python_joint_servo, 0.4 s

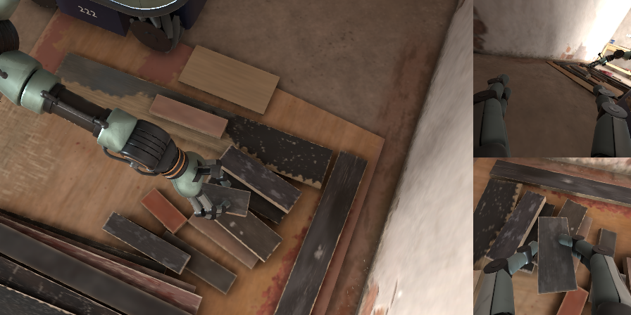R joints -16 55 90 62 -37 71, 485 -506 105, 61 6 -79, 22 -97 9, 38, tips 0 -29 145, 12 18 144, -12 35 147. L joints -20 34 82 136 -60 -9, 408 271 126, 59 -81 -7, -75 -57 32, 126, tips 0 75 145, 12 -74 147, -12 -74 147. Torso joints 17. Camera 584 -749 1085, -10 32 -94, 92 39 3
right.servo_j([-0.280, 0.955, 1.567, 1.084, -0.648, 1.244])
right.gripper.move(0.038)
right.move_thumb(0.000, -0.029, 0.145)
right.move_index(0.012, 0.018, 0.144)
right.move_middle(-0.012, 0.035, 0.147)
left.servo_j([-0.357, 0.594, 1.431, 2.382, -1.053, -0.163])
left.gripper.move(0.126)
left.move_thumb(0.000, 0.075, 0.145)
left.move_index(0.012, -0.074, 0.147)
left.move_middle(-0.012, -0.074, 0.147)
torso.move(0.017)

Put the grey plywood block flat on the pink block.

right.servo_j([-0.507, 0.957, 1.895, 0.597, -0.646, 1.754])
right.gripper.move(0.023)
right.move_thumb(0.000, -0.014, 0.141)
right.move_index(0.012, 0.017, 0.144)
right.move_middle(-0.012, 0.013, 0.142)
